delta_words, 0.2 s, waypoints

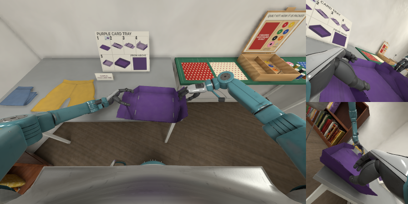R 189 496 370, -34 94 3, -94 -34 7, 27, tips 15 25 124, 21 67 125, 4 67 125. L -147 521 396, 96 28 -8, -11 9 -99, 87, tips 16 2 124, 21 -100 126, 5 -100 125. Base. Head 0 55. Camera 600, 0 82 57, 100 0 0

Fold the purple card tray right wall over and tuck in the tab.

R right 0 close 1t500500500i500500500m499500500 L right 1 down 5 tipaway 0 close 19t499491500i500511500m499511500 B500500500
